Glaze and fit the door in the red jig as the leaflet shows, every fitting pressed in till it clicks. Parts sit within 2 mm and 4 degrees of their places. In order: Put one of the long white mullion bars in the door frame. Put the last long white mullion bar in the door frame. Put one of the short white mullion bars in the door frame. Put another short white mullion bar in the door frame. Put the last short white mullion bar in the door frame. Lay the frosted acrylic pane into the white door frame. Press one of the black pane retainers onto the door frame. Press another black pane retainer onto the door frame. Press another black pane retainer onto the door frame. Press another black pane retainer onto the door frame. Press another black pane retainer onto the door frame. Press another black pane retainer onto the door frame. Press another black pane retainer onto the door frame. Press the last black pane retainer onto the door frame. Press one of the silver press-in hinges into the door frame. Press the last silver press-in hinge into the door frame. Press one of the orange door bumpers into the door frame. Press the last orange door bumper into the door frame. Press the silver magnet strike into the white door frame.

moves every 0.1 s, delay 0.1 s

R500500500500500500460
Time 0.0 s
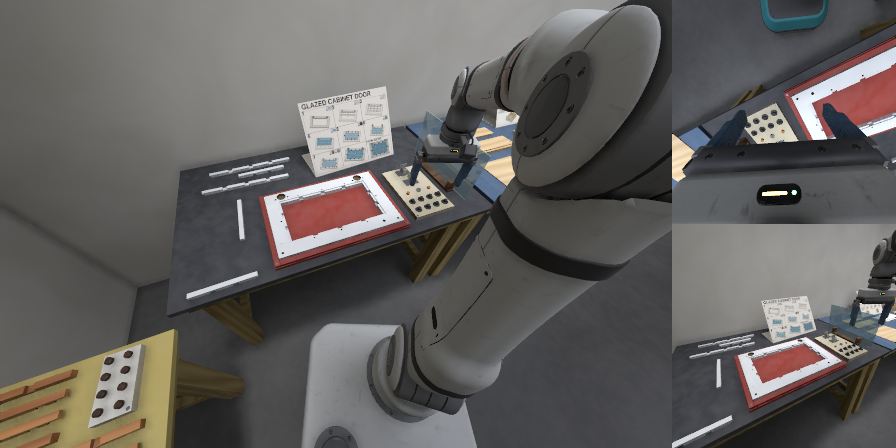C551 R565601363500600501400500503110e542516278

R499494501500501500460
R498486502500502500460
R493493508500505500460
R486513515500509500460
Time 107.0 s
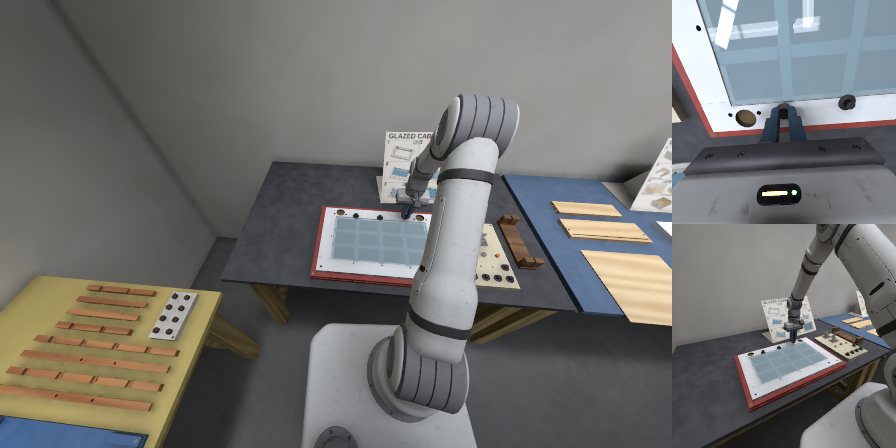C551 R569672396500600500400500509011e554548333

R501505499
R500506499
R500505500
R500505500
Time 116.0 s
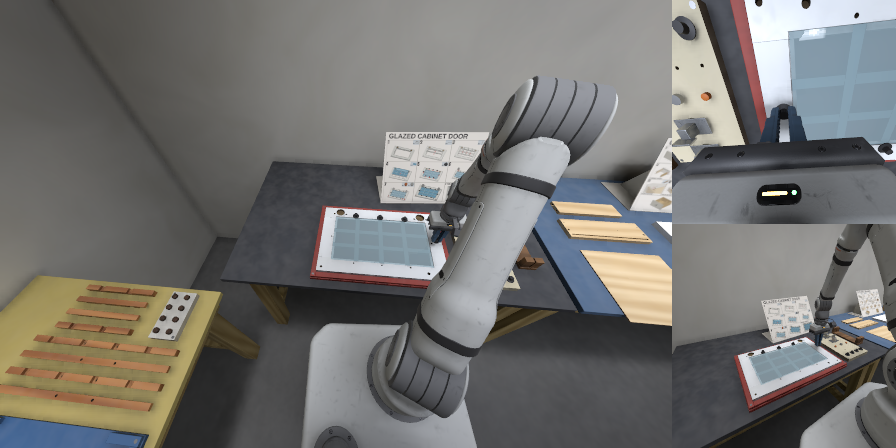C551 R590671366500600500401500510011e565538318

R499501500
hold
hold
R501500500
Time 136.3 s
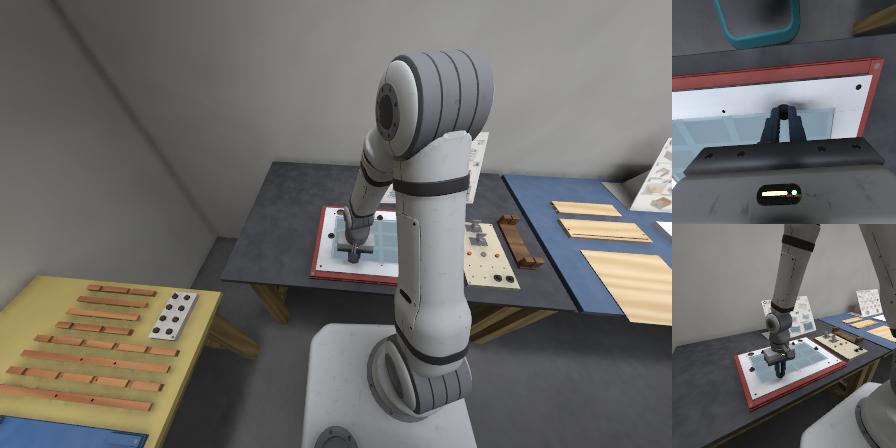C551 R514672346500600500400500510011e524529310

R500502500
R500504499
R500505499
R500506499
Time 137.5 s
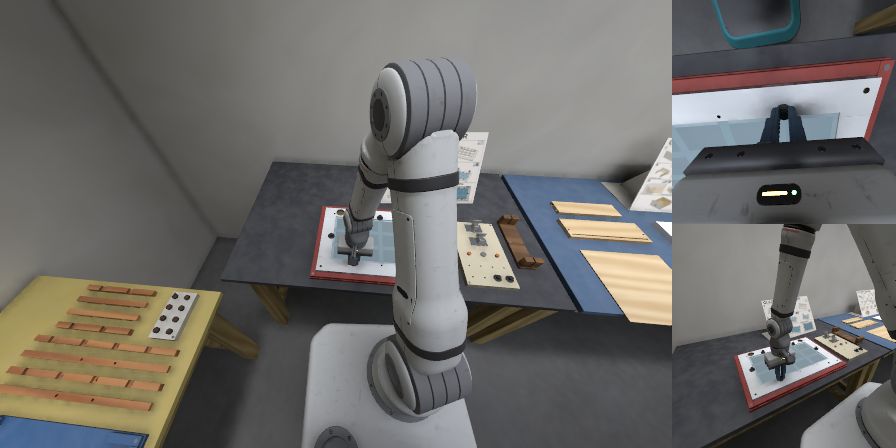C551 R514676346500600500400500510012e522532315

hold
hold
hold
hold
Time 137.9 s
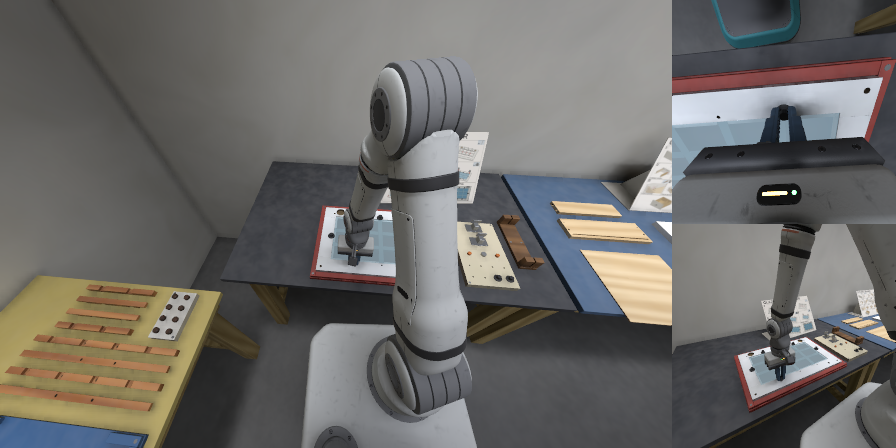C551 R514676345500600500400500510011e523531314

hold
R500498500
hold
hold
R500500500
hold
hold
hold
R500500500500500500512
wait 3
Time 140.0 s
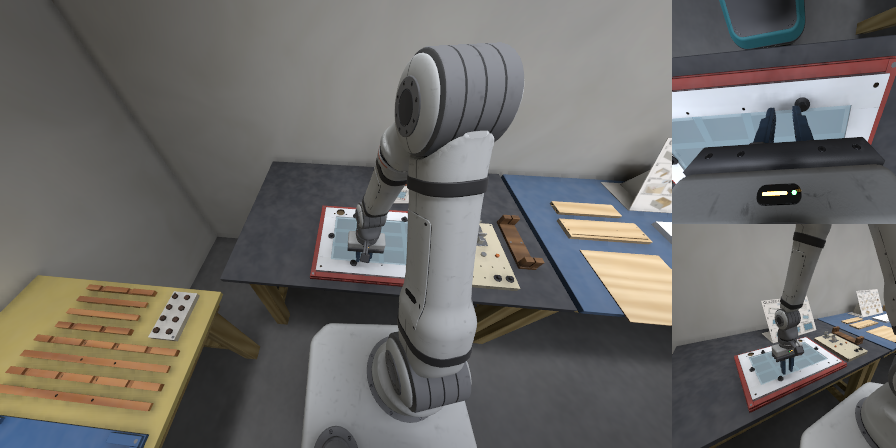C551 R527670344500600500400500510026e533526307

R553501494
R554501494
R554501494500500500500
R554501494
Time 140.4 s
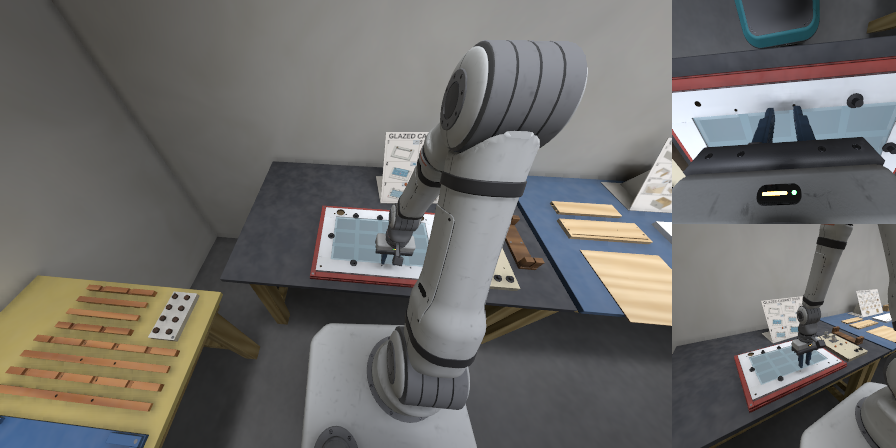C551 R549670342500600500400500510026e546526306

R554501494
R553501494
R553501494
R554501494
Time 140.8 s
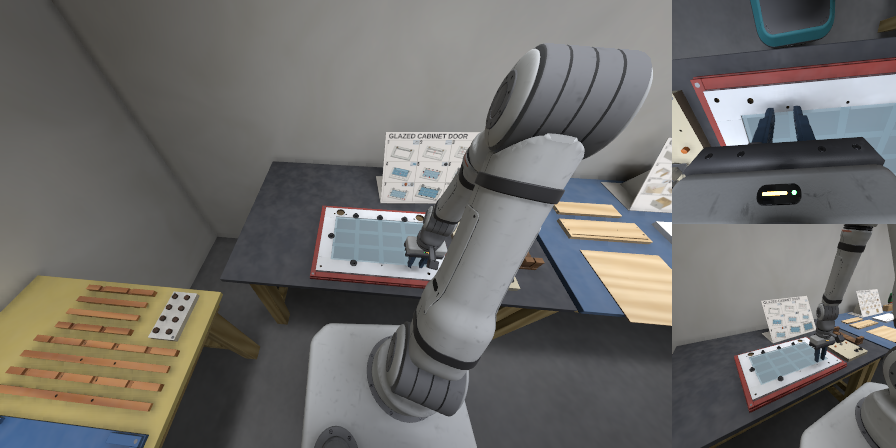C551 R571670339499600500400499510026e558527304

R554501495
R554501494
R554501494
R554501494
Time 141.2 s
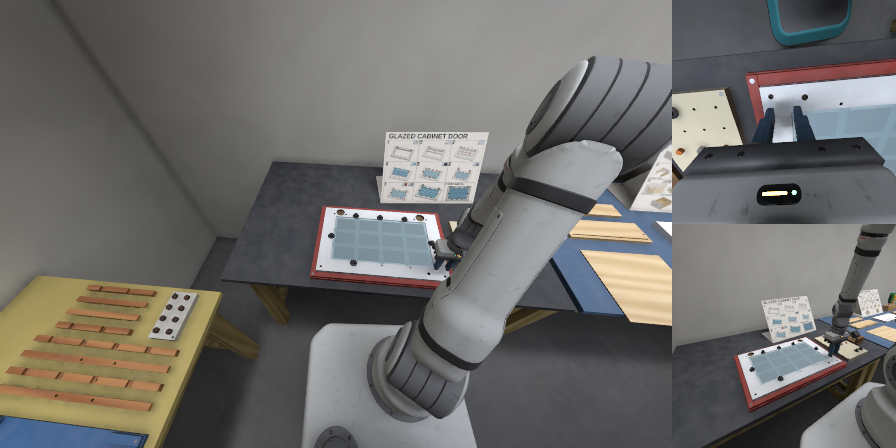C551 R594671336499600500400499510026e570530302

R555501495
R554501495
R554501495
R552501495
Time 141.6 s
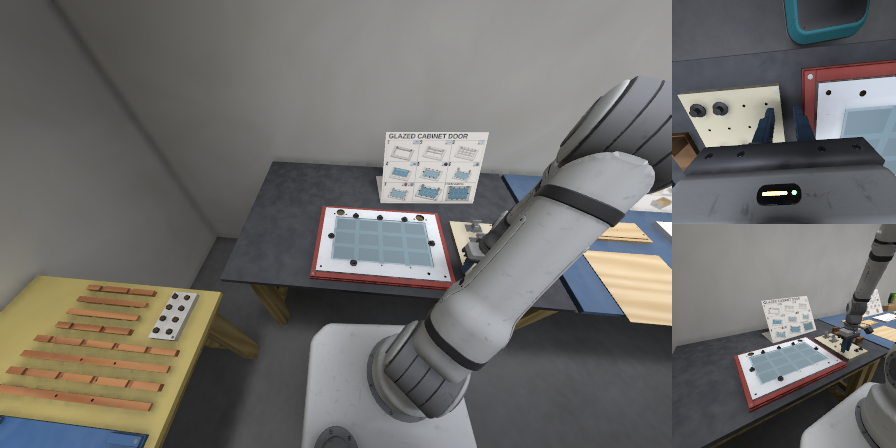C551 R616671334499600500400500510026e582535300

R548501495
R540502495
R529505496
R518505498
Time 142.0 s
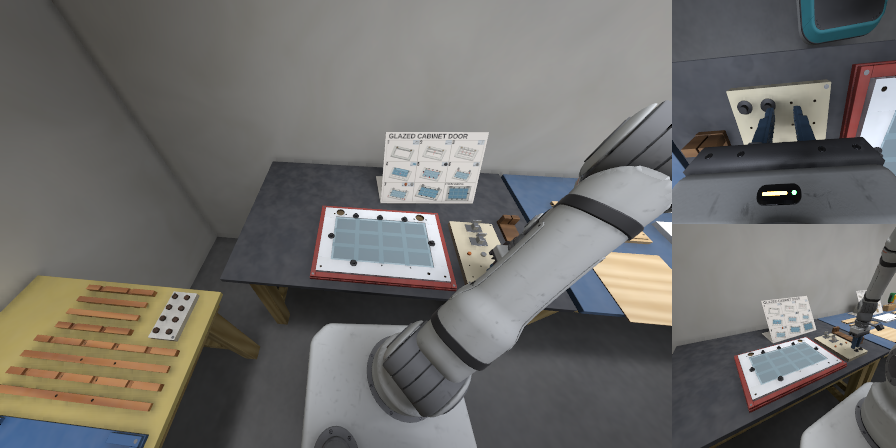C551 R635672332500600500400500510026e591540299

R508503500
hold
hold
R500507500500500500497
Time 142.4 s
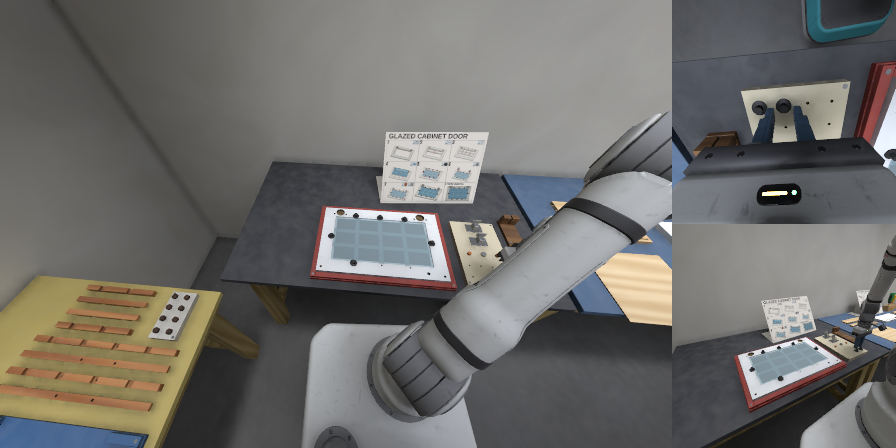C551 R638673331500600500400500510026e592541299

R500513500500500500494
R500514500
R500509500
hold
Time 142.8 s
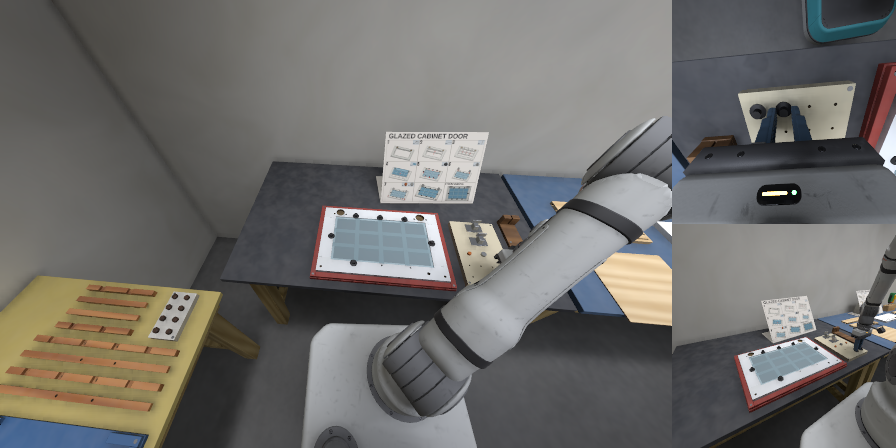C551 R638677331500600499400500510020e594544301

R500501500
R500500500501500500479
hold
hold
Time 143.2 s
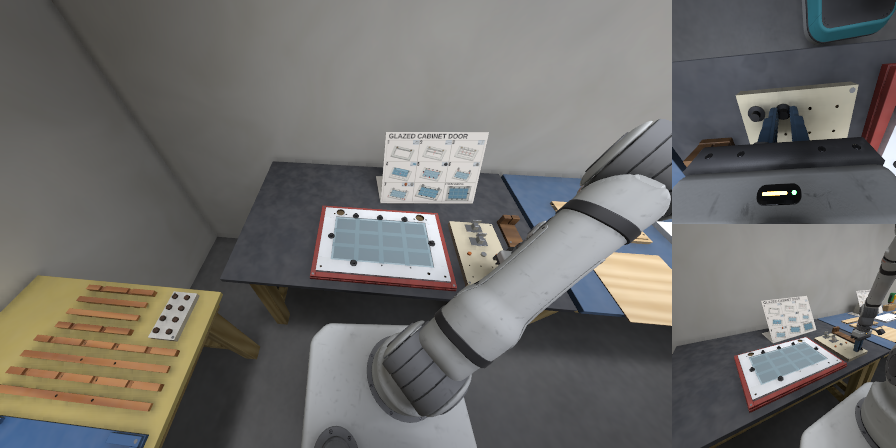C551 R638678332500600500400500510012e595544301

hold
R500498500
R499488500
R496478500
R483476501
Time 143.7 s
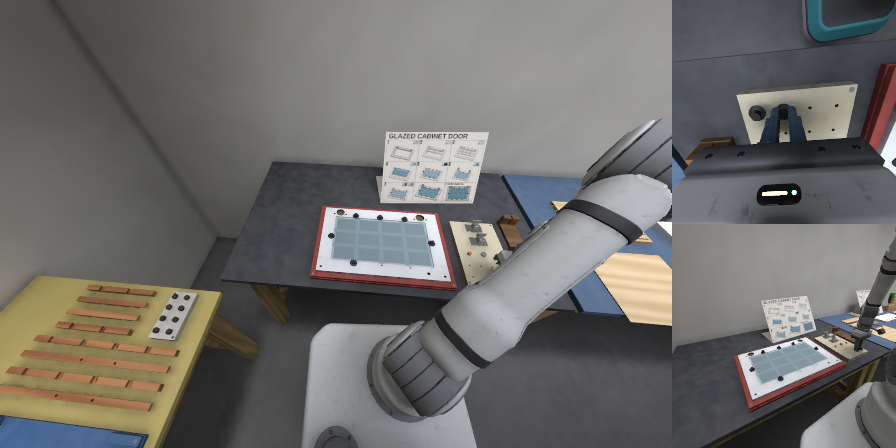C551 R638675331500600500400500510011e592541299

R468481504
R456489506
R449496506
R447500506
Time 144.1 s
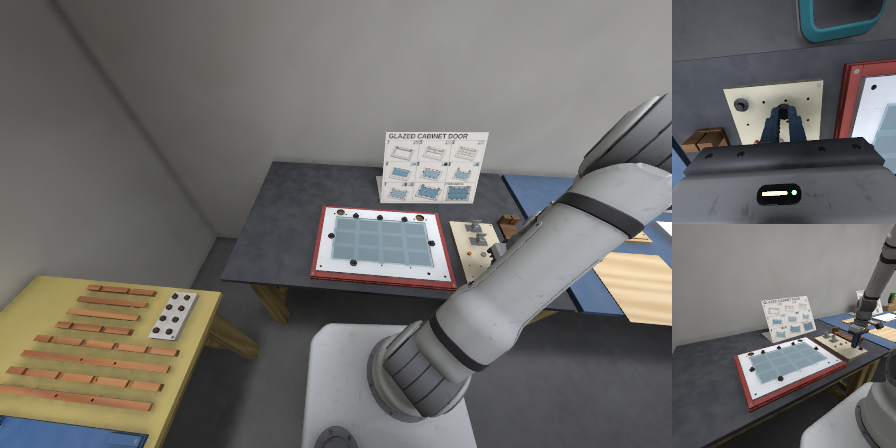C551 R624668333500600500400500510011e581534299

R446500506
R446500506
R446500506
R446500506
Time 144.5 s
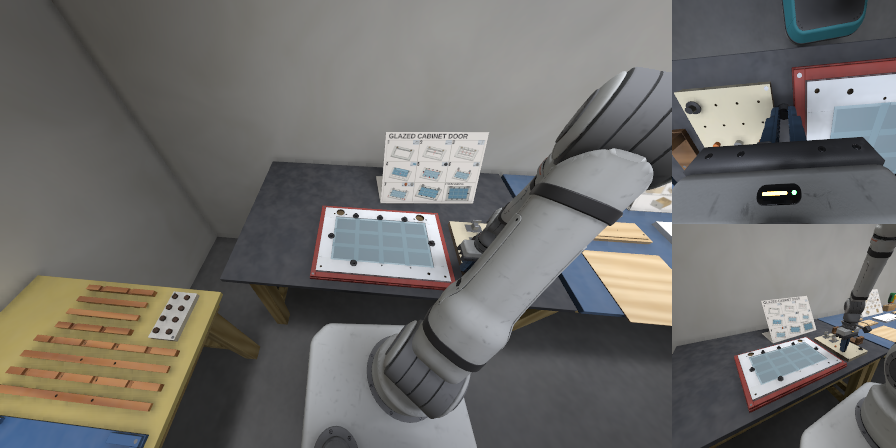C551 R601669336500600500400500510011e570529301

R446500506
R447500506
R447501506
R447501507
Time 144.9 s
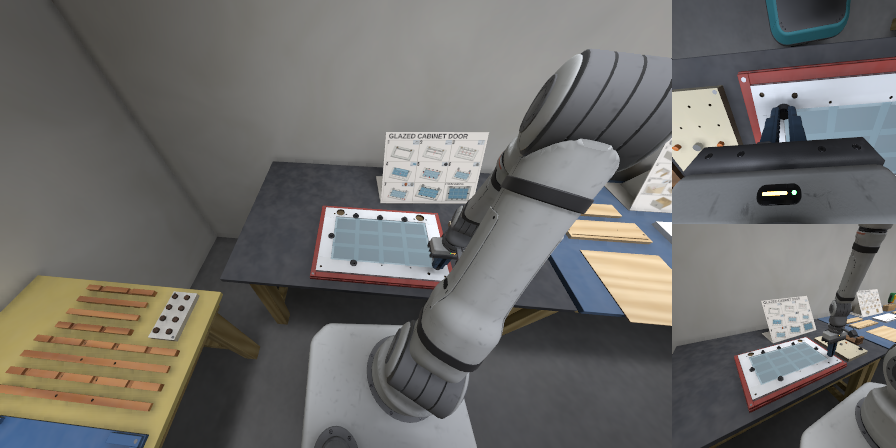C551 R579669338500600500400500510011e558527303

R446500507499500500500
R446500506
R447500506
R451501506
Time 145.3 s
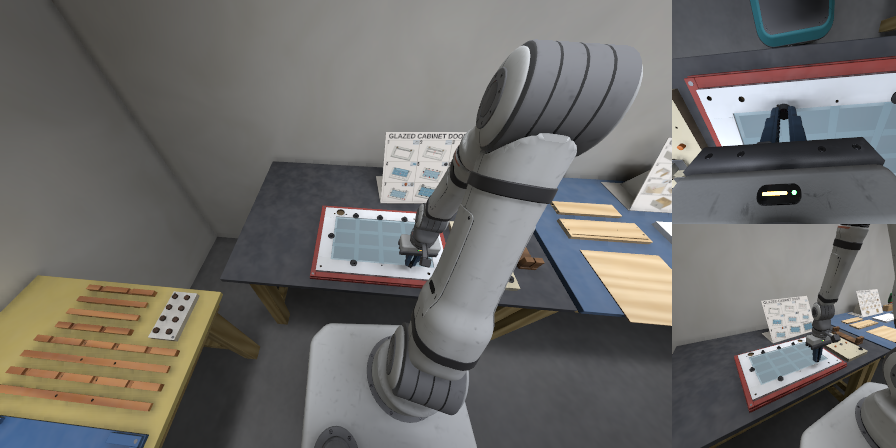C551 R556669341501600499400501510011e546526305

R457501506
R468505504
R480509503
R492507501
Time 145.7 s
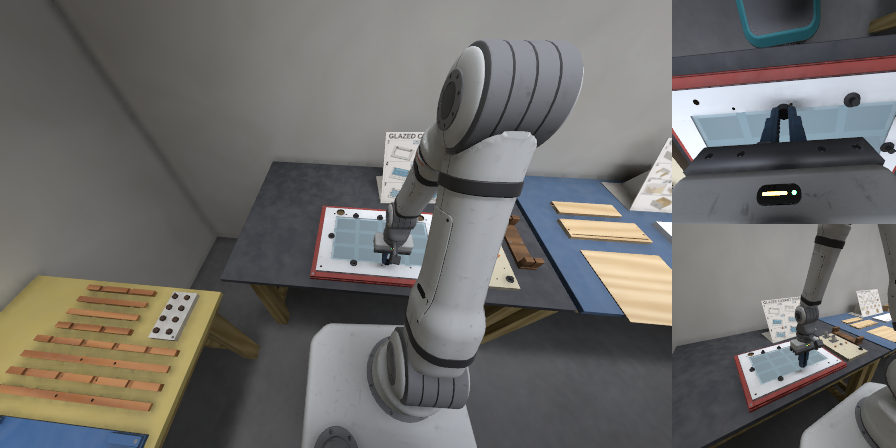C551 R540670343501600500400501510011e538527308

R498503501
hold
hold
hold
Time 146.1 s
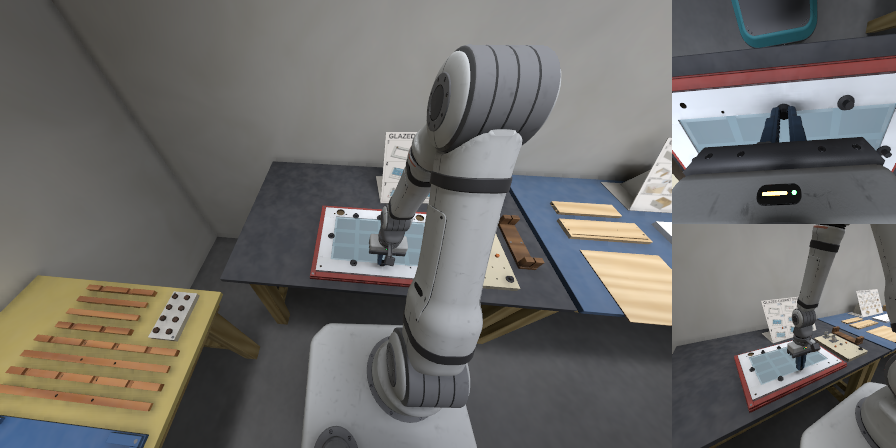C551 R539672343500600500400500510011e538527309

R501500500
R501502500
R501504500
R501505500
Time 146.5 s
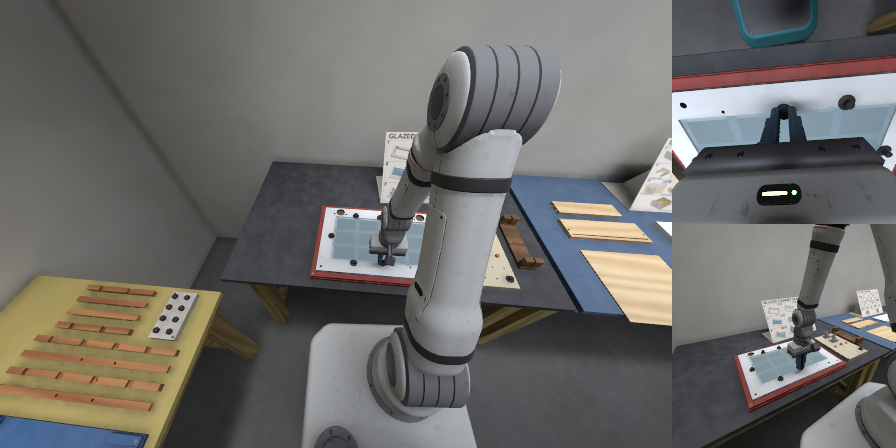C551 R539673343500600500400500510011e538528310

R500506500
R500506500
R500506500
R500505499
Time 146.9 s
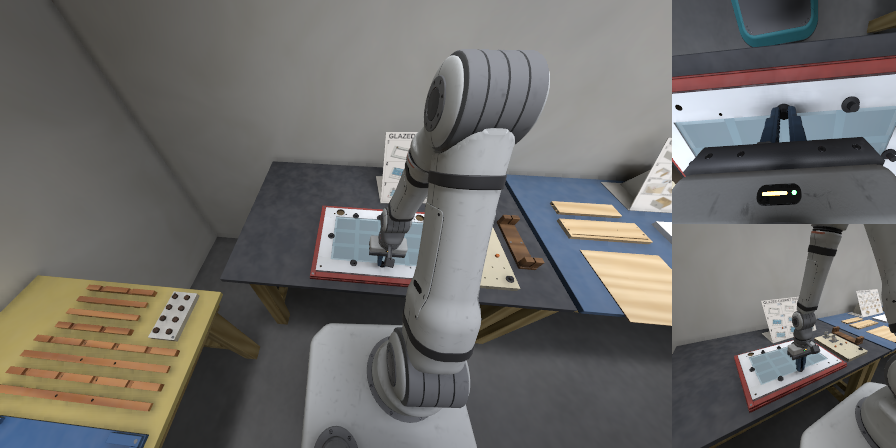C551 R539675343500600500400500510011e538529313

R500505500
R500506500
R500508500
R500500501
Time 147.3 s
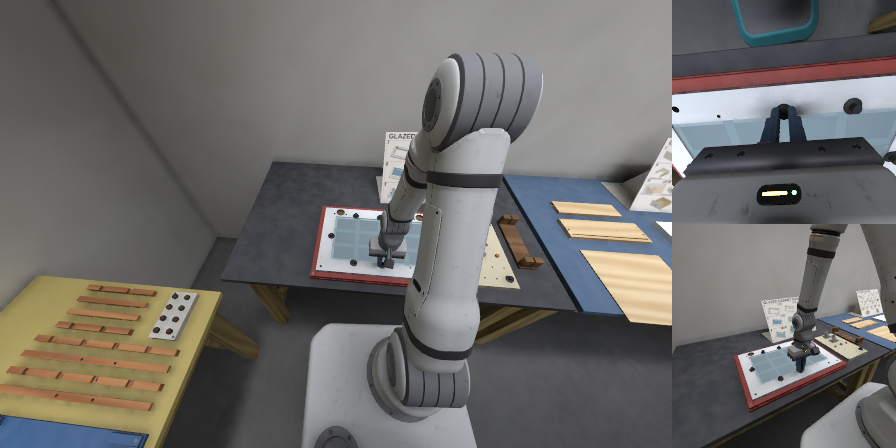C551 R539676344500600500400500510011e538530314

R500500500
hold
hold
hold
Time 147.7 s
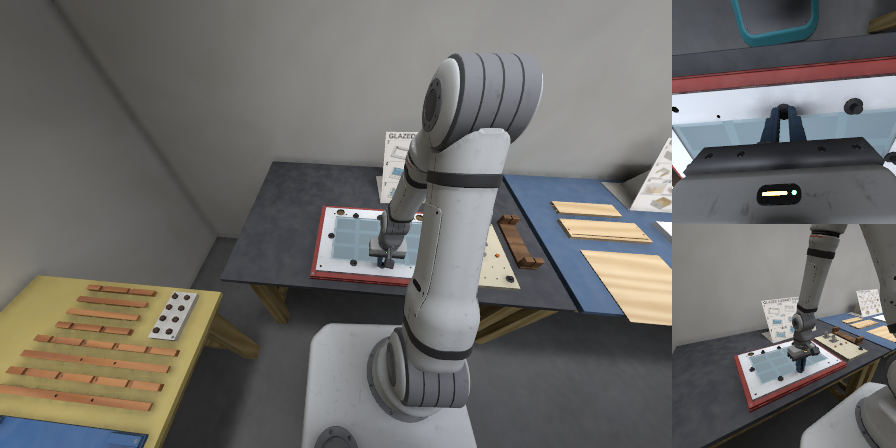C551 R539676343500600500400500510011e538530314

hold
hold
R500499500
hold
hold
R499499500500500500512
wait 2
R500499500
hold
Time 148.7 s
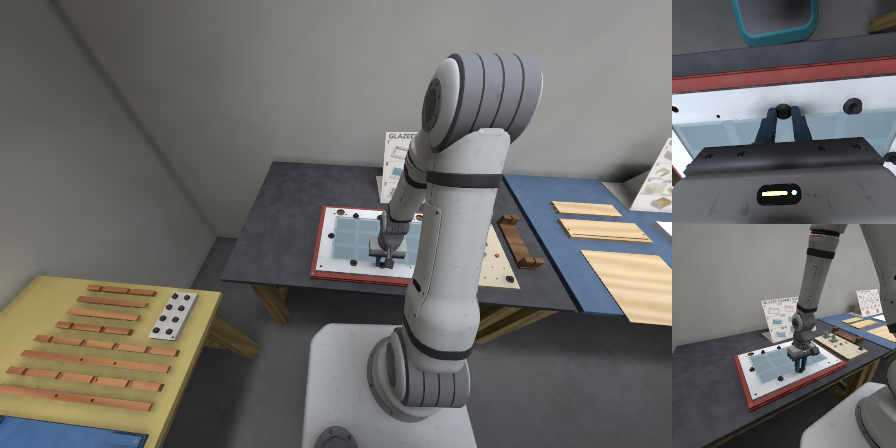C551 R539676343500600500400500510023e538530313

hold
R501494499
R504483499
R516480498500500500503
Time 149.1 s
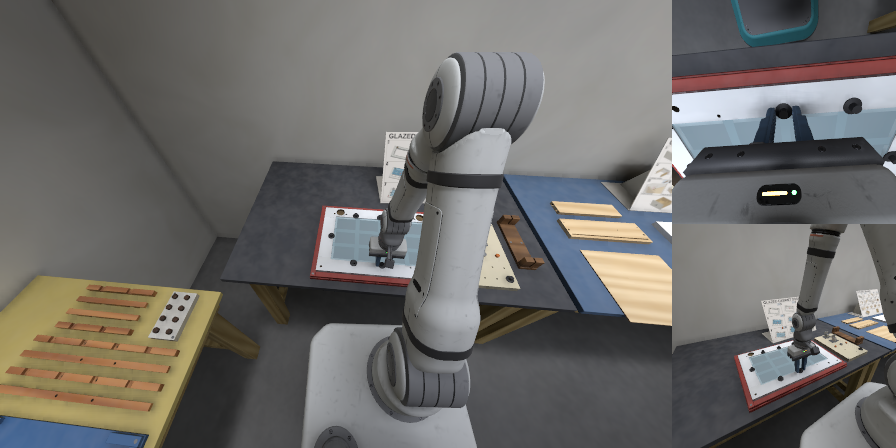C551 R540674343500600500400500510023e539528310

R534488496
R548497495
R554501494
R556501493500500500500
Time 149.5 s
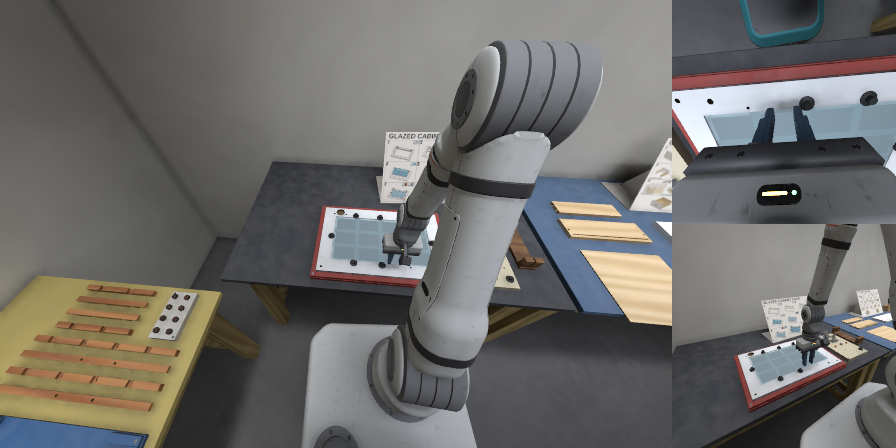C551 R554670342500600500400500510026e548526306

R557501493
R557501494
R557501494
R557501493
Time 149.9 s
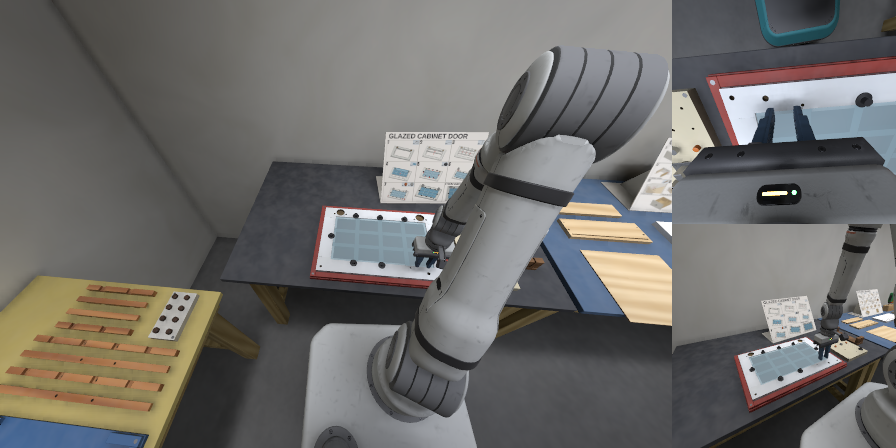C551 R578670339499600500400499510026e562528304

R557501493
R557501494
R557501494
R558501494
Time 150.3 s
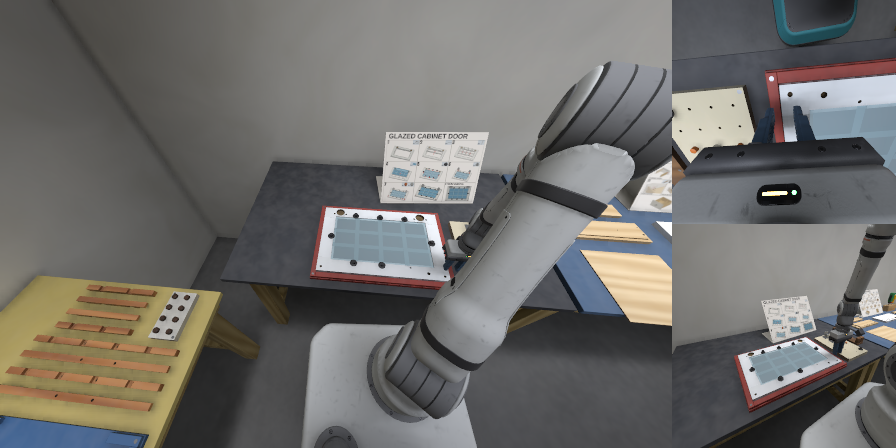C551 R602670336499600500400499510026e574531302

R558502494
R557502494
R557501494
R555501494
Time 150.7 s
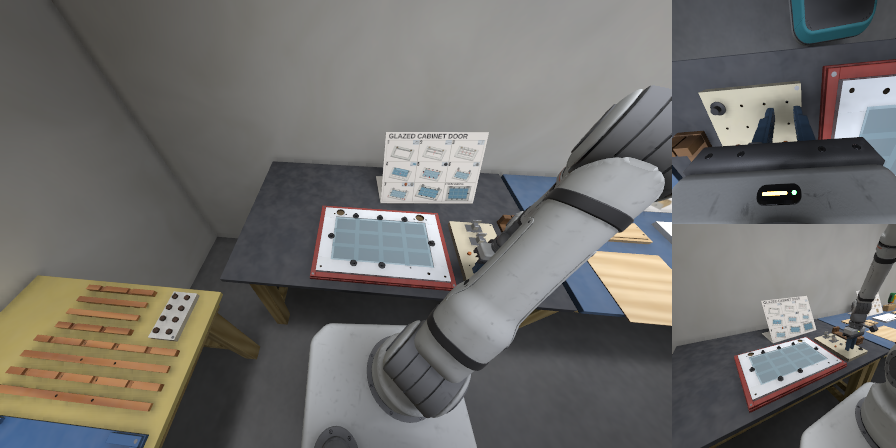C551 R625671333500600500400500510026e586537300

R551501494
R542503495
R530505497
R517505499
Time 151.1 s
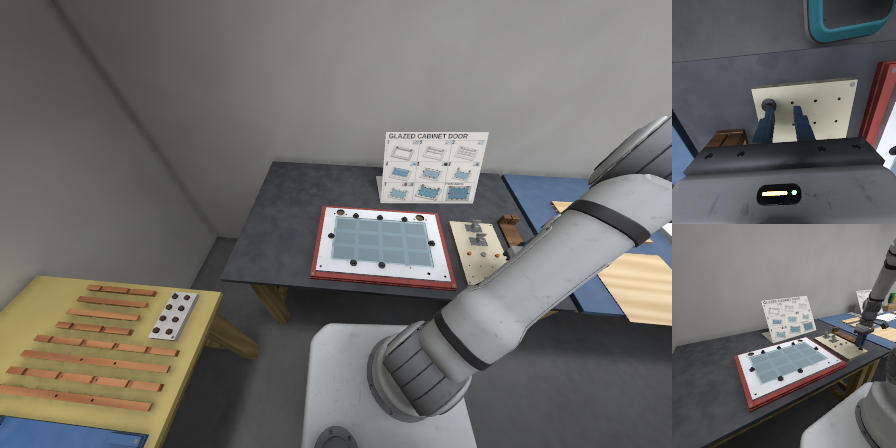C551 R645672331500600500400500510026e596543298

hold
R501500500
R500500500501500500500
R500500500
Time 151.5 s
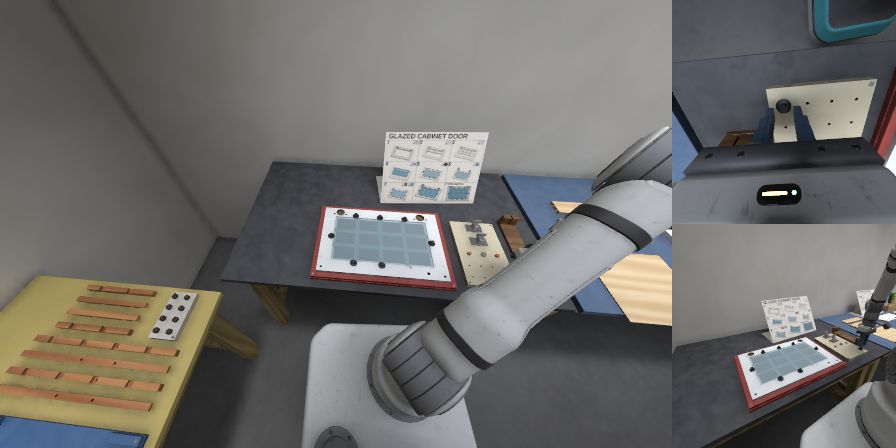C551 R648673330500600500400500510026e597544298

R500500500500500500500
R500503500500500500497
R500510500
R500513500
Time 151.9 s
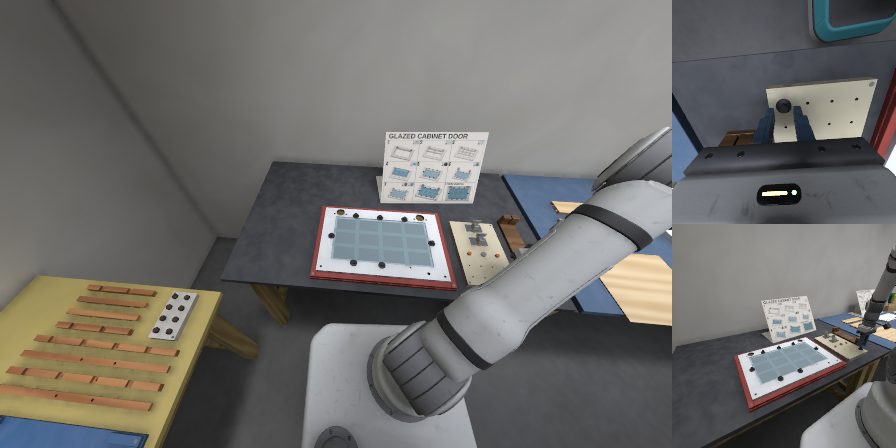C551 R648674330500600500400500510024e598545299

R500512500
R500507500
hold
hold
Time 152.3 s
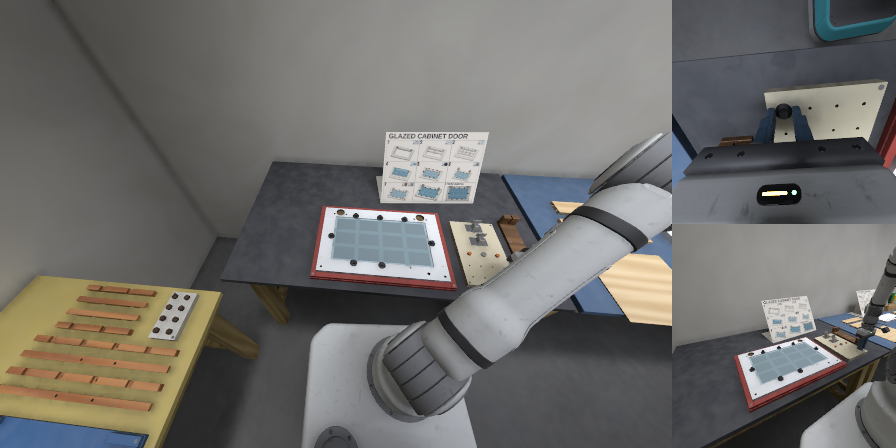C551 R648678330500600500400500510023e599547300

R500500500500500500476
hold
hold
hold
hold
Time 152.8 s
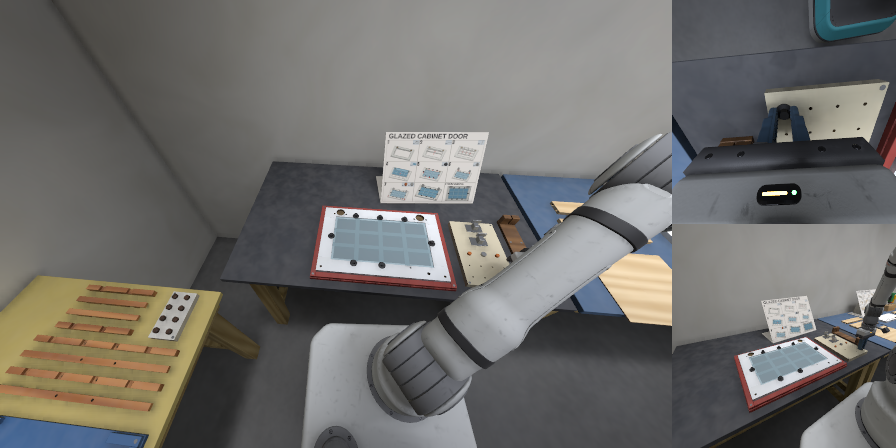C551 R648678330500600500400500510012e600547300

hold
R500498500
R499489500
R497479500
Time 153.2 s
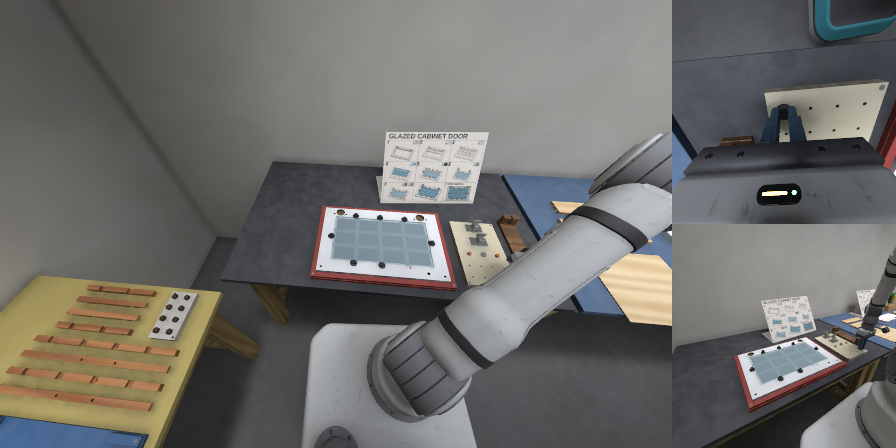C551 R648676330500600500400500510011e599546299

R485476502
R470480503
R458488505
R451495506
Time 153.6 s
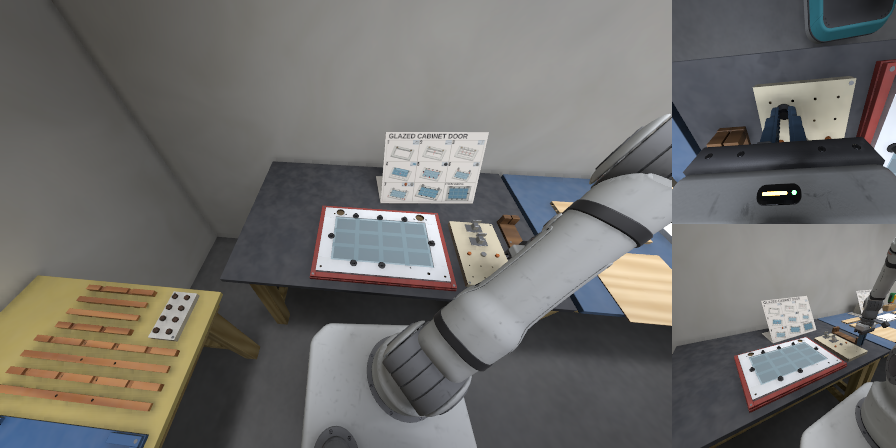C551 R637668332500600500400500510011e590538298

R449500506
R448501506
R448500505
R448500506
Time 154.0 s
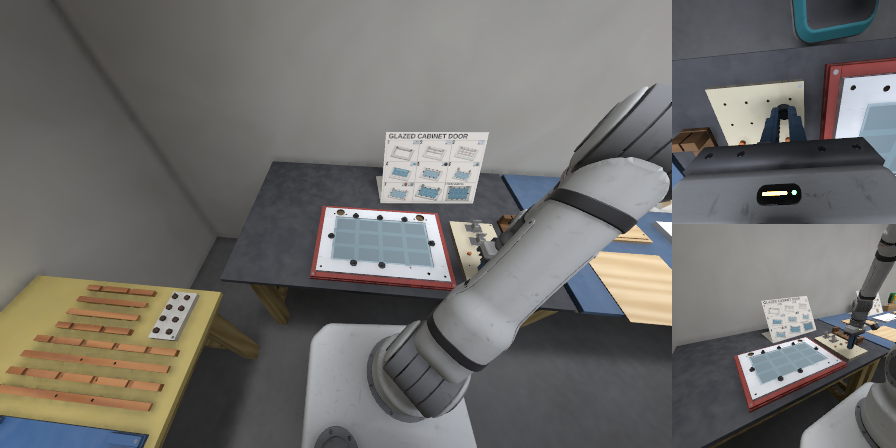C551 R616668334500600500400500510011e579533300

R448500506
R449500506500500500500
R449500506
R448501506
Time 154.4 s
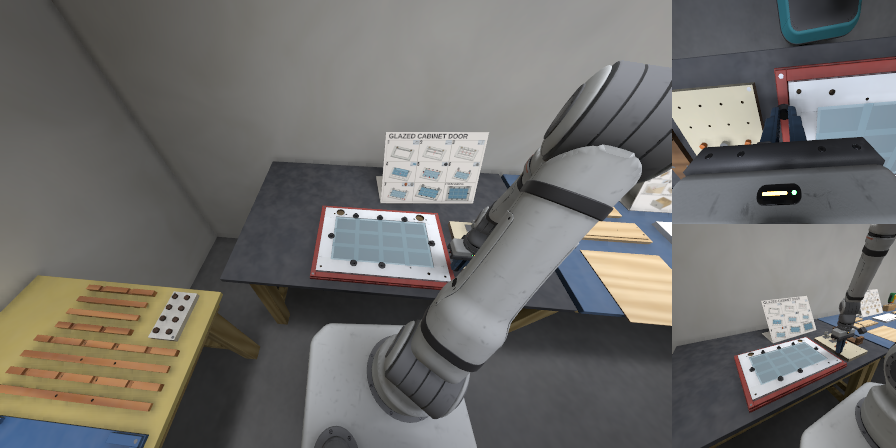C551 R594669337501600500400501510011e567529302

R448501506
R449500506
R453500505
R459501505
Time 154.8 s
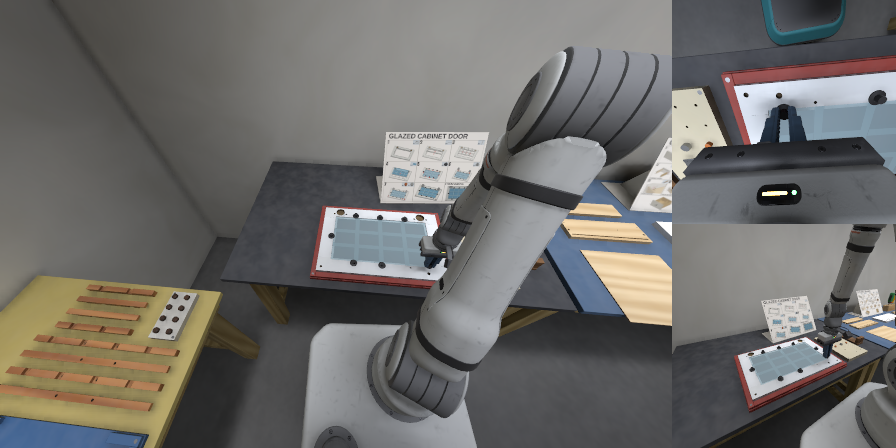C551 R573669340501600500400501510011e556527304

R471505504
R483509502
R493507501
hold
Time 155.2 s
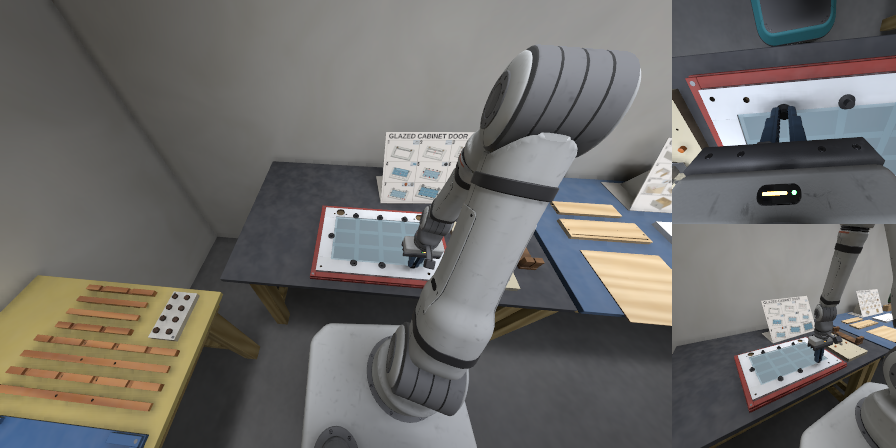C551 R564672340500600500400500510011e553528307

hold
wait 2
R500500500
R500501500
R500502500
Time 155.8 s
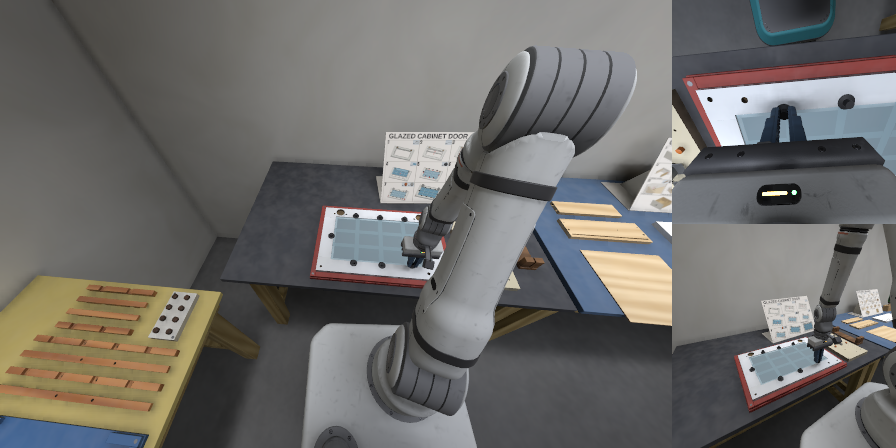C551 R564672341500600500400500510011e553528307

R500503500
R500505500
R500506500
R501506500
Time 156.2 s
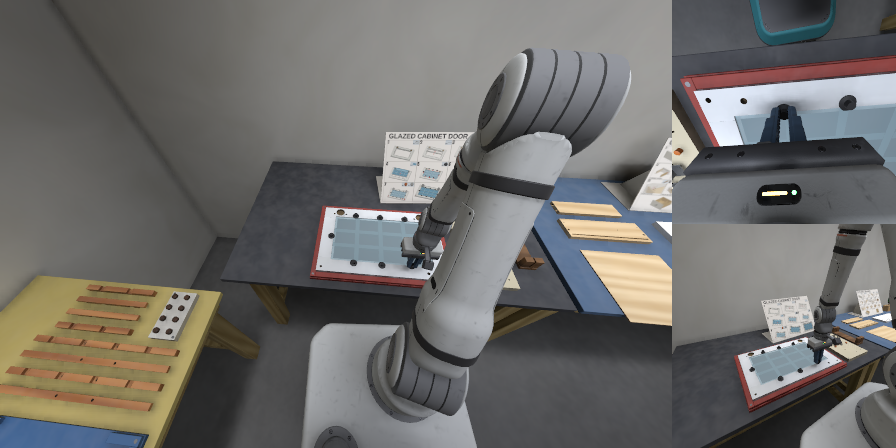C551 R564674341500600500400500510011e553529309

R500505500
R499506500
R500506500
R500506499
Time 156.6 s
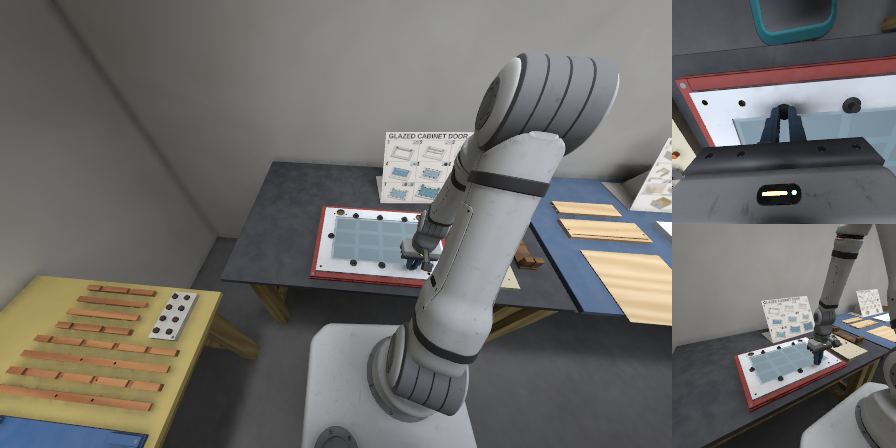C551 R564676341500600500400500510011e554530311

R500507499
R500510499
R500500501
R500499500
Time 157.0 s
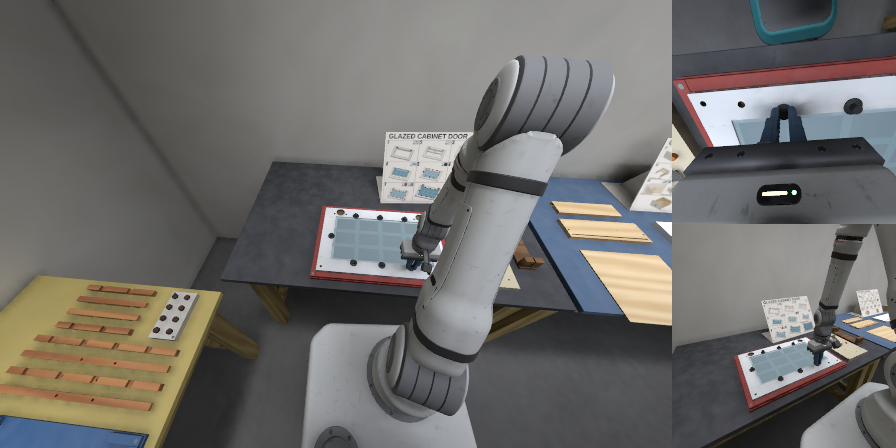C551 R565676341500600501400500510012e554531312

hold
hold
hold
hold
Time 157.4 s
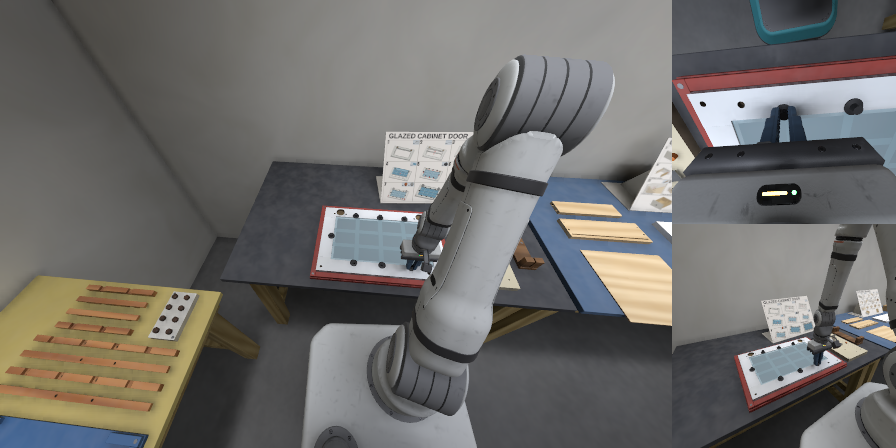C551 R564676341500600501400500510011e554530311

R499498499
hold
hold
R500500500
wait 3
R500500500500500500512
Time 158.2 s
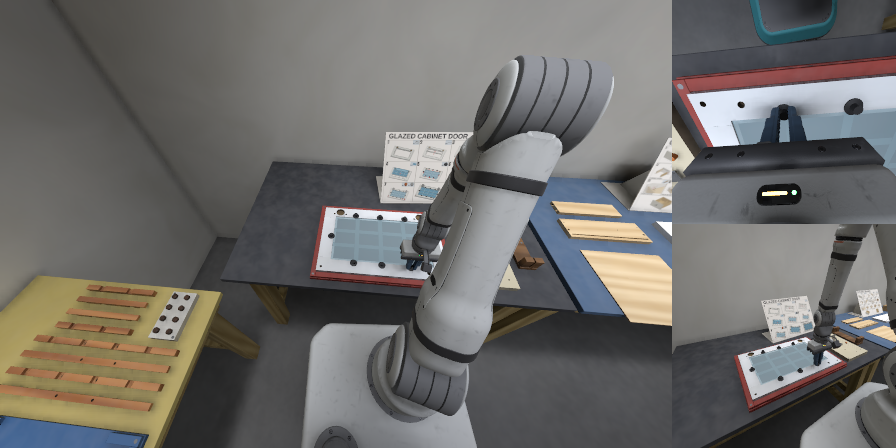C551 R564676341500600500400500510011e554531312

hold
hold
hold
R500499500500500500518
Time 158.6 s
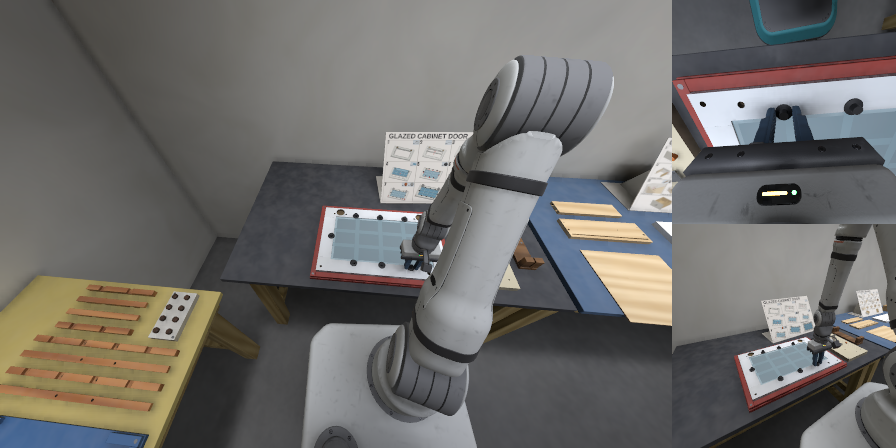C551 R564676341500600500400500510023e554531312

R501490500
R503480501
R516480506
R532487512
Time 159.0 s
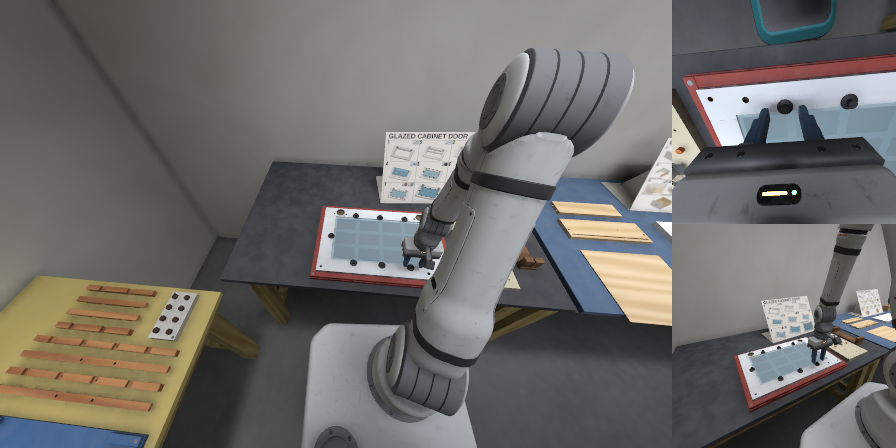C551 R567670342500600501400500510041e554527307

R543494517
R547496518
R548497518
R549497519
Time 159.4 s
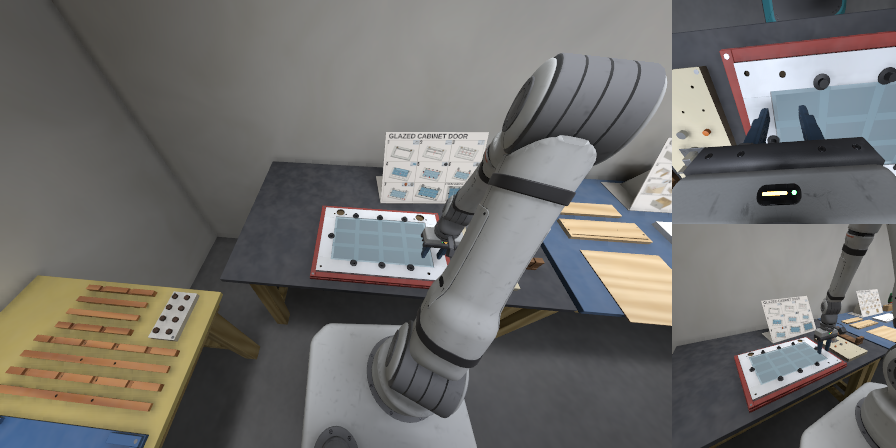C551 R586668349500600500400500510041e563530307

R549497519
R549497519
R549496519
R549496519
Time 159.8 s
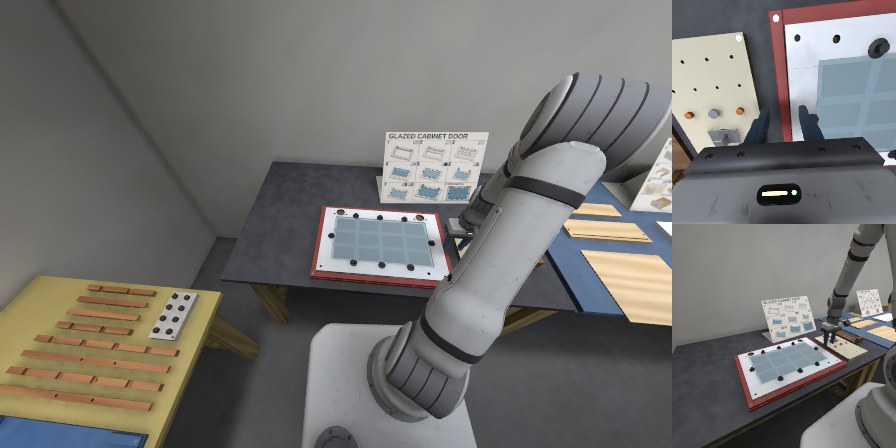C551 R607666357500600500400500510041e573536310

R549497518
R549497518
R546497518
R541498516
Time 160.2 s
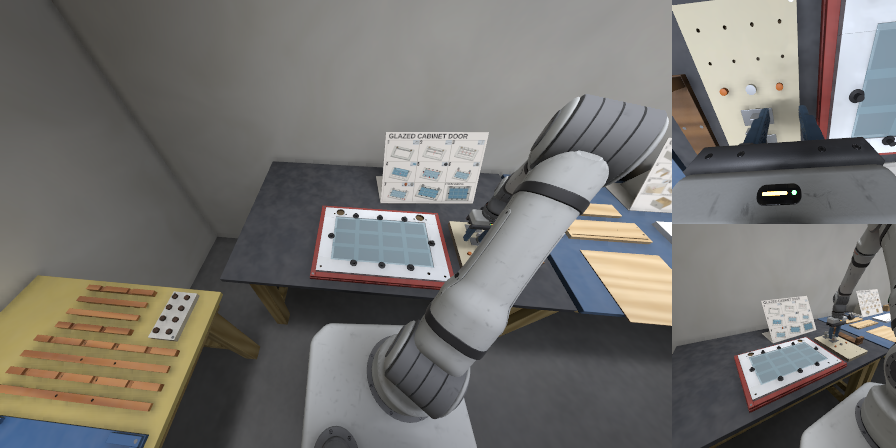C551 R627665364500600500400500510041e583543313

R531501512
R521503508
R511503504
R504502501500500500500
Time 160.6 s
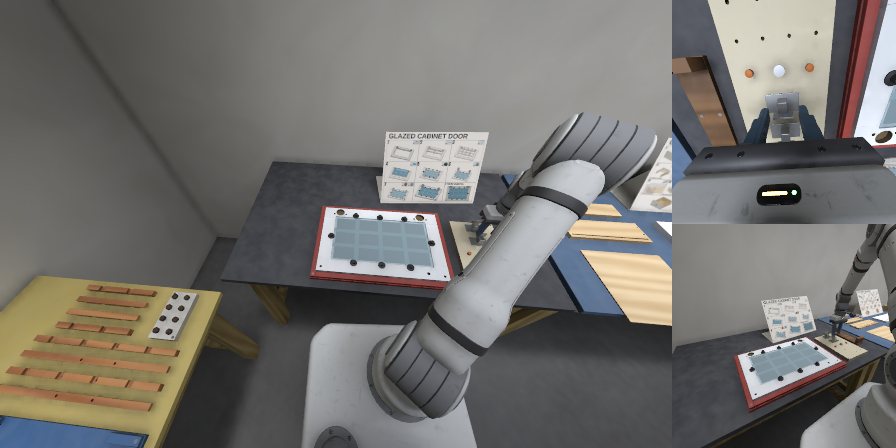C551 R637666368500600500400500510041e588549316

R500500500
hold
hold
hold
